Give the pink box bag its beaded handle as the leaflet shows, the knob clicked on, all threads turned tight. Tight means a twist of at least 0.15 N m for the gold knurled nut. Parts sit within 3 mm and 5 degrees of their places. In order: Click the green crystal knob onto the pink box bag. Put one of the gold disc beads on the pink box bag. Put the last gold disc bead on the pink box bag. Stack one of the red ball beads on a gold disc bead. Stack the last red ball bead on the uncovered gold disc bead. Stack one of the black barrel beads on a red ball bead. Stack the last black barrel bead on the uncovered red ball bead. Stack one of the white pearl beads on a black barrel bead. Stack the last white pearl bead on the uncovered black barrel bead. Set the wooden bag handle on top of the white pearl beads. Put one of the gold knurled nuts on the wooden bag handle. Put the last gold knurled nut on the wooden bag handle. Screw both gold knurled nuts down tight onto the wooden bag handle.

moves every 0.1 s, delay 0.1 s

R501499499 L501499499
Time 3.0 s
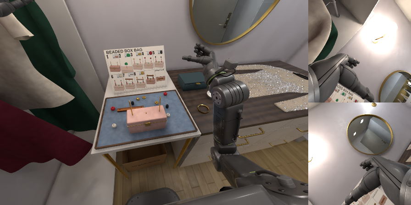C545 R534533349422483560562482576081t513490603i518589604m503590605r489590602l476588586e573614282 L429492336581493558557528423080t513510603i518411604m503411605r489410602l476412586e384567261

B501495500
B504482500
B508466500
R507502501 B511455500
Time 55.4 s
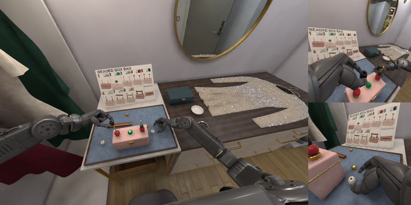C545 R503645335433567468457500590023t512514604i513564605m505537562r492534555l482533550e587616267 L450598314577563494492500400008t514476604i513449605m506462552r491464547l482465542e373566231

Le506528496
Le507531495
Le510535496
Le514540496
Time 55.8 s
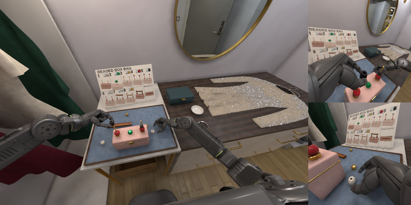C545 R503645335433567468457500590023t512514604i513564605m505537562r492534555l482533550e587616267 L450598314577563494492500400008t514476604i513449605m506462552r491464547l482465542e375576230

Le519546497
Le525552498
Le532556501
Le539558504
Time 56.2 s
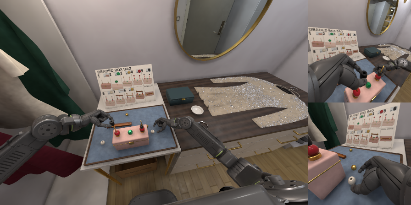C545 R503645335433567468457500590023t512514604i513564605m505537562r492534555l482533550e587616267 L450598314577563494492500400008t514476604i513449605m506462552r491464547l482465542e382592229

Le542553506
Le532536506
hold
hold
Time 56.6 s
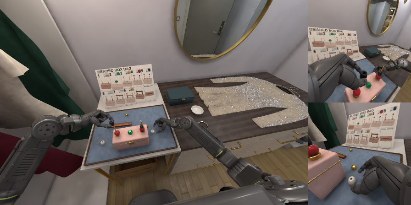C545 R503645335433567468457500590023t512514604i513564605m505537562r492534555l482533550e586616267 L450598314578563494492500400008t514476604i513449605m506462552r491464547l482465542e393606230

hold
hold
R499502498 L500501501500500501500
R496505497 L499503502500500502500
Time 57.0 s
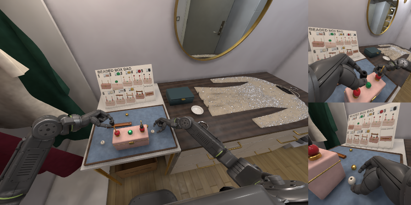C545 R503645335433567468457500590023t512514604i513564605m505537562r492534555l482533550e586616267 L450598314577563494492500400008t514476604i513449605m506462552r491464547l482465542e394607230

R494508495 L499504502
R492509494 L499504501500500502500
R491509494 L500504499
R491508494t500503500i500497500 L500505499
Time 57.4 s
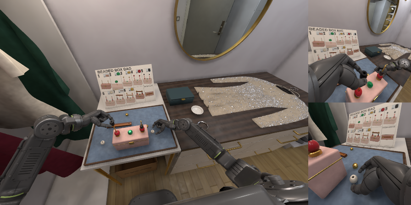C545 R500648333433567468457500590023t512514604i513564605m505537562r492534555l482533550e585617266 L449600315576565494492500400008t514476604i513449605m506462552r491464547l482465542e394606230

R494506496t500505500i500495500 L501509499
R496504497t500505500i500495500 L501513499
R498502498t500504500i500495500 L501518499
Rt500504500i500495500 L500523499
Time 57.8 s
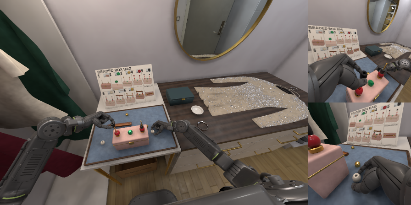C545 R499650332433567468457500590016t513519604i513559605m505537562r492534555l482533550e583618266 L450604315576565494492500400008t514476604i513449605m506462552r491464547l482465542e394608229

Ri500495500 L500526499
Rt500504500i500495500 L500526499t500492498i501509497
Rt500504500i500494500 L500523498t500497499i500503499
Rt500503499i500496499 L501518499t500501500i500499500
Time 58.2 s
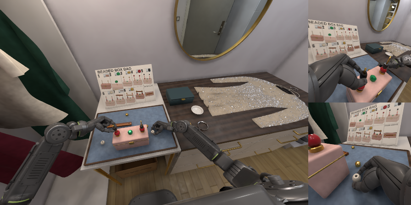C545 R498650332433567468457500590011t513522605i513555606m505537562r492534555l482533550e583618266 L449613315576565494492500400009t514477604i513449606m506462552r491464547l482465542e396610226

Rt500507498i501492497m500500498r500500498l500500498 L501511499t500501500i500499500
Rt501512497i502488496m500500497 L501505499t500502500i500498500
Rt501512497i502489497r500500497l501500498 Lt500502500i500498500
Rt501513497i502489497m500500497l501500498 Lt500505500i500493500m500500501r500501501l500501501
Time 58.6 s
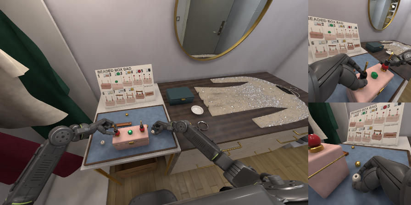C545 R498650332433567468457500590010t512522604i513553605m505537560r492534553l482533548e583618266 L450616315576565494492500400012t513479604i513446606m506462552r491464547l482465542e397611225

Rr500500498 Lt500506500i500491500m500501505l500501503
Rm500500497r500500498l500500498 Lt500503500m500502506r500502505l501502504
Lt499501500m500501506r500501504l501501504
Rm500500497r500500498l500500498 Lm499500505
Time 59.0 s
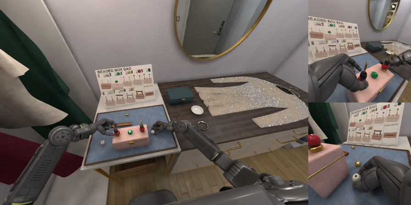C545 R498650332433567468457500590010t512522604i513553605m505537557r492533551l482533546e583618266 L450616315576565494492500400020t513483604i513438606m506464558r492466551l482467546e397610225

Lr500500502
Rm500500498r500501498l500501498 L499500499t500502500i500498499m500500502l500500501
R500493499 L494502499500499500500r500500502l500500501
R500484499t502512497m500501498r500501498 L488505498500498500500i499499500m500500501l500500501
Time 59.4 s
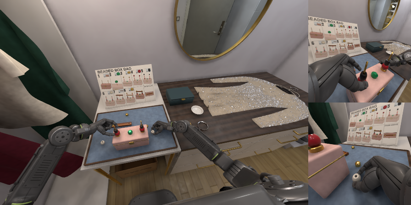C545 R498650332433567468457500590010t512523604i513553605m505537554r492534549l482534544e583618266 L449616315576565494492500400022t513485604i513436605m505463562r492466553l482467548e397610224

R499468499 L476512498500496500500r500500502l500500501
R498454499 L466520497500495501500l500500501
R495444500e503494512 L459530497500493501500
R492439500 L458537497501491502500r500500501l501500501
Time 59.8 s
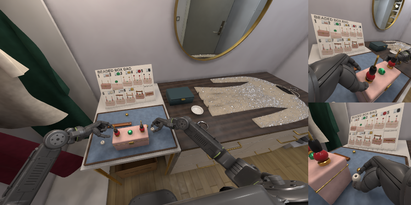C545 R498637332433567468457500590011t513522604i513553605m505538553r492534548l482534543e585616269 L439622315576565498498500400023t513485604i512436605m505463562r492466555l482467549e396609219

R487439498 L459541495501490502500
R485439496 L460542494500491502500
R484440490 L461540494500493502500
R484442484 L463537496
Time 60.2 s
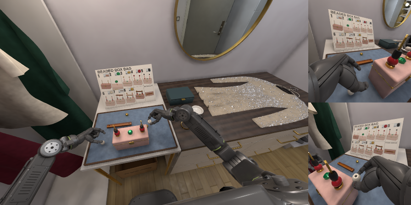C545 R493616331433567468457500590011t513522604i513553605m505538553r492534548l482534543e583613276 L425636313575566506508500400023t513485604i512436605m505463562r492466556l482467550e398610213

R483447478 L471529497500498501500
R482455474e492492519 L480520498
R483470476e496491516 L490510499
R485485480e498494511 L496504499
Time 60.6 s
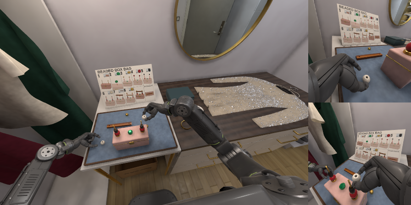C545 R487600324433567468457500590011t513522604i513553605m505538553r492534548l482534543e581611282 L416645313574567507510500400023t513485604i512436605m505463562r492466556l482467550e399611213

R491496489
R496499494
hold
hold
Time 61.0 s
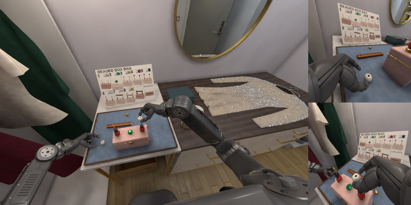C545 R484599321433567468457500590011t513522604i513553605m505538553r492534548l482534543e580610283 L416645313574567507510500400023t513485604i512436605m505463562r492466556l482467550e399611213

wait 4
R501502501498500499500e502496504 L504502500
R501504503496500498500e503493507 L506504501
R502506503e506491507 L510507501
R502506502e506493505 L511508501
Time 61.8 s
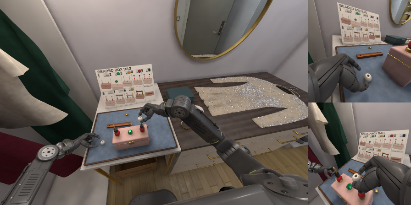C545 R484600322434567466457503590011t513522604i513553605m505538553r492534548l482534543e581608285 L417646313574567507510500400023t513485604i512436605m505463562r492466556l482467550e399612214

R501505500e505496501 L512509500
R501505499 L511508500t500498500i500503500
R501508499 L508506500t500495500i500505500
R501512499 L505504500i500506500
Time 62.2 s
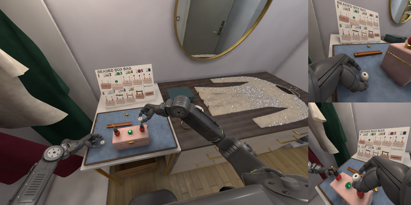C545 R484602322434567465457504590011t513522604i513553605m505538553r492534548l482534543e583608285 L421649313574567507510500400021t513484604i512437605m505463562r492466556l482467550e401613214

R501516499 Lt500496500i500506500
R501519499t501510498i501492498r500501500l500501500 Lt500496500i500506500
R501518499t500503499i500497499 L501500499i500506500
R500516499t500499500i500501500r500499500l500499500 Lt500496500i501506500
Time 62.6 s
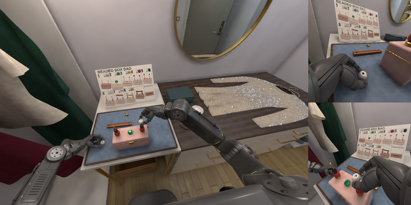C545 R484608322434567465457504590011t513522605i513554605m505538553r492535548l482534543e584609282 L421650314574567507510500400013t513479604i512444606m505463562r492466556l482467550e402614214

R500510499t500499500i500501500r500499500l500499500 Lt500499500i500502499
Rt500498500i500502500 Lt500495499i501506498m500500499r500500499
Rt500498500i500502500 Lt500490498i501510497m500500497r500500497l500500498
Rt500495500i500506500m500500501r500500501l500500501 Lt501488497i502511497
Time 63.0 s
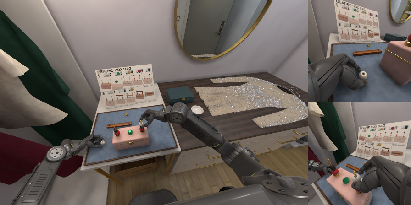C545 R484611322434567465457504590014t513520605i513556605m505538553r492534548l482534543e584610280 L422650314574567507510500400011t513479605i513446605m505463562r492466555l482467550e402614214

R501499499t500494500i500508500m500499505l501499502 Lm500500497l500500498
Rt500496500m500500505r500500504l501499504 Lt501487497i502512497m500500497r500500498l501500498
Rm500500505 Lr500500498
Rm500500505 Lm500500497r500500498l500500498
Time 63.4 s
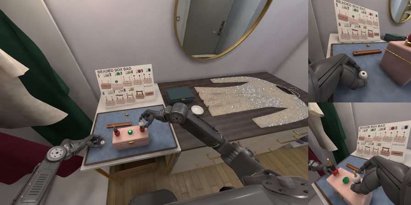C545 R484611322434567465457504590023t513515605i513563605m505537557r492534551l482533546e584610280 L422650314574567507510500400010t513478604i513447606m505463558r492466552l483467547e402614214

Rm500499504r500500502l500500501
R502500500l500500502 L501498499m500500498r500500498l500500498
R507500503500501500500r500500502 L501492499m500500498r500500498
R515501508501502500500m500500501 L502483499500501500500
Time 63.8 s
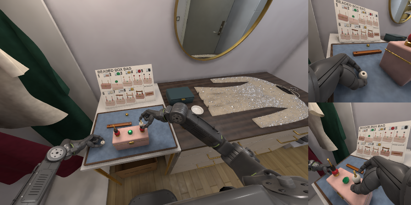C545 R485611322434567465457504590023t513514605i513564605m505537562r492534553l482532549e584610280 L422650314574567507510500400010t513478604i513447606m505463555r492466550l482467545e402614214

R528503515502505501500r500500502l500500501 L507467500500502500500
R538505521503507502500 L513454500500503500500t502488497m500499499r500499499l500499499
R538505520503507502500 L521445500500505500500e487490504
R530503516 L527442499500506500500
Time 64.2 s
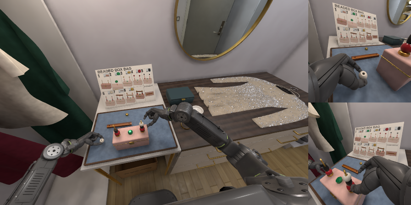C545 R494612328432567471462502592023t513514605i513564605m505537562r492534555l482532550e592607277 L424639314574567506508500400010t513478605i513447606m505462553r492466548l482466544e398610214

R517502509 L530441499500507499500
R507501504501501500500 L530442499500508499500r500499499l500499499
L530442499500508499500
L530442498500507500500
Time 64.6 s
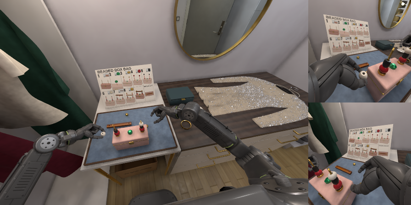C545 R499613331430567474464500593023t513514605i513564605m505537562r492534555l482532550e594606275 L434619314574567499499500400010t514478605i513447606m505462553r492465548l482465543e393606219

L532446499500505500500
R501499499 L534455500500504500500
L531470502501503499500
L526483502
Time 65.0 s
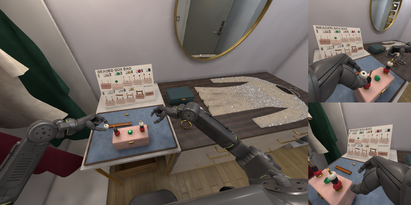C545 R499613331430567474465500594023t513514605i513564605m505537562r492534555l482532550e595606275 L445601314574568495493499400010t514478605i513447606m505462553r492465547l482465543e391604228

L516493501
hold
hold
hold
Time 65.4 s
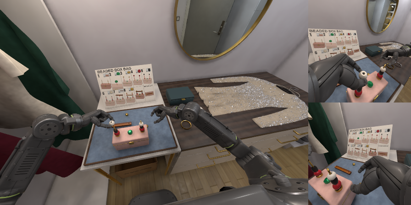C545 R499613331430567474465500594023t513514605i513564605m505537562r492534555l482532550e595606275 L450599314574567494492500400010t514478605i513447606m505462553r492465547l482465543e391604231

hold
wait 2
L500502500499500501500
L499504501
L499505501499500501500
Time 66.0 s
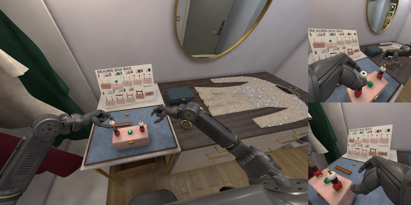C545 R499613331430567474465500594023t513514605i513564605m505537562r492534555l482532550e595606275 L450599315574567494492499400010t514478605i513447606m505462553r492465547l482465543e392604231

L500505500
L500505499
L501506499
L500508499
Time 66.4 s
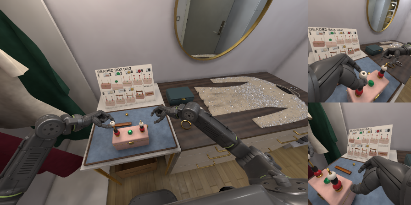C545 R499613331430567474465500594023t513514605i513564605m505537562r492534555l482532550e595606275 L450601315574567494492499400010t514478605i513447606m505462553r492465547l482465543e392605230

L501511499
L500515499
L501519499t501490497i501509497
L500519499t500497499i500503499
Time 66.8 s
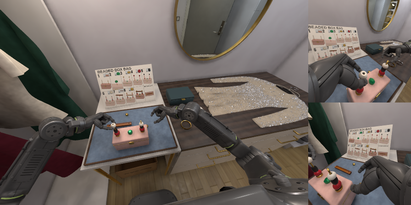C545 R499613331430567474465500594023t513514605i513564605m505537562r492534555l482532550e595606275 L450606315574567494492499400011t514478605i513447606m505462553r492465547l482465543e393606229

L500516499t500501500i500499500
L500510499t500501500i500499500
Lt500502500i500498500
Lt500502500i500498500
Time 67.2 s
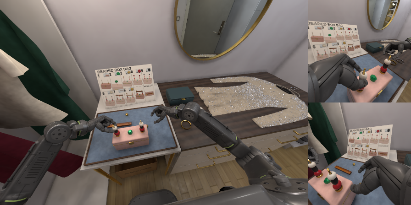C545 R499613331430567474465500594023t513514605i513564605m505537562r492534555l482532550e595606275 L450611315574567494492499400014t513480604i513445606m505462553r492465547l482465543e394607227

Lt500505500i500493500m500500501r500500501l500501501
Lt500507500i500491500m500501504r500502503
Lt500504500m500502506r500501505l500501503
Lm500501506
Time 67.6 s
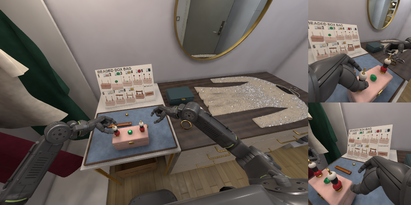C545 R499613331430567474465500594023t513514605i513564605m505537562r492534555l482532550e595606275 L450611315574567494492499400023t513486604i513436606m505463557r492466550l482466544e394607227

Lm500500505r500500502l501501505
Lr500500502
L500500499l500501503
L495503500500499501500m500500501r500500502
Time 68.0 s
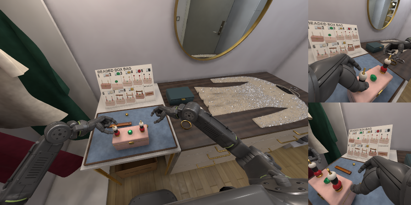C545 R499613331430567474465500594023t513514605i513564605m505537562r492534555l482532550e595606275 L450611315573568494492499400024t513486604i513435606m505463562r492466553l482467549e394607227

L488507501500499502500l500500501
L476515505500497505500r500500502
L467524510500495507500
L467533520500492511500
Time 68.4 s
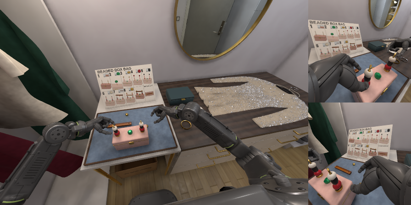C545 R499613331430567474465500594023t513514605i513564605m505537562r492534555l482532550e594606275 L443615317571571496495499400024t513486604i513435606m505464562r492466555l482467550e393606226

L473539530500491513500
L482543539500490516500
L489545543500490516500
L497544545500490515500
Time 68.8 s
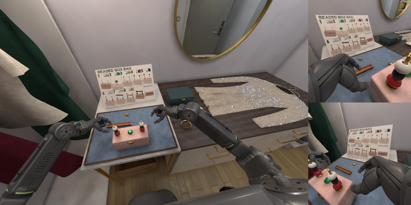C545 R499613331430567474465500594023t513514605i513564605m505537562r492534555l482532550e595606275 L435630329559581502506498400024t513486604i513435606m505464562r492466556l482467550e396608232

L502540544501491513500
L507531537501493510500
L508521526501495507500
L507510514
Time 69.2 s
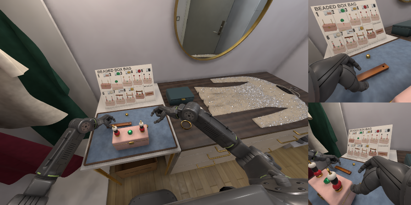C545 R499613331430567474465500594023t513514605i513564605m505537562r492534555l482532550e594606275 L435642342548587506515499401024t513486604i513435606m505464562r492466556l482467550e404612242

L504503506
hold
hold
hold
hold
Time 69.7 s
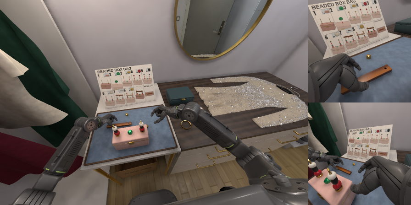C545 R499613331430567474465500594023t513514605i513564605m505537562r492534555l482532550e595606275 L436643344547588507516500401024t513486604i513435606m505464562r492466556l482467550e405613244

hold
L501503499
L503506500
L505511501
L506512501
L506512501
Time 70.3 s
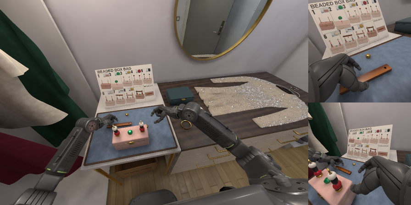C545 R499613331430567474465500594023t513514605i513564605m505537562r492534555l482532550e595606275 L437646344547588507516500401024t513486604i513435606m505463562r492466556l482467550e407614244

L506511500t500497500i500504500
L505508499t500495500i500507500
L503506499
Lt500496500i500507500
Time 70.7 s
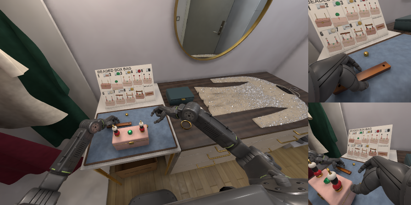C545 R499613331430567474465500594023t513514605i513564605m505537562r492534555l482532550e594606275 L439650345547588507516500401018t513483605i513440606m505464562r492466556l482467550e408615244

Lt499496500i500507500
L501501499t499496500i500507499
Lt499496500i500510499
Lt500495500
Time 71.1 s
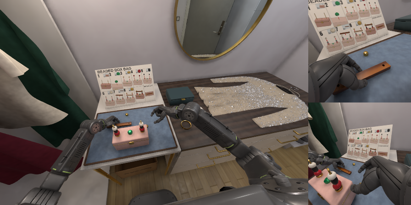C545 R499613331430567474465500594023t513514605i513564605m505537562r492534555l482532550e594606275 L439650345547588508516500401012t513479605i513445606m505464562r492466556l482467550e408615244

Lt500499500i500503499
Lt500494498i501507497m500500499r500500499
Lt501490497i502512496m500500497r500500497l500500498
Lt501487497i502513496l501500498
Lt501488497m500500497
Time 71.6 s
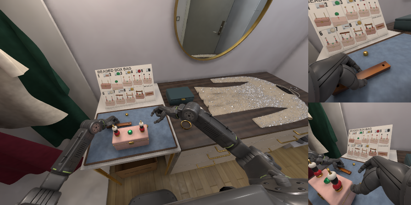C545 R499613331430567474465500594023t513514605i513564605m505537562r492534555l482532550e594606275 L439650345547588507516500401009t513478604i513448605m505463561r492466554l482467549e408615245

Lm500500497r500500498l501499498
R500499499 L501500499r499500498l500500498
R500495499e500495501 L501496499e503497500
R500487499e500487501 L501488499m500500497r500500498l500500498e503489500
R500477499e500478501 L500477499t501489498i502511497r500500498e502480501
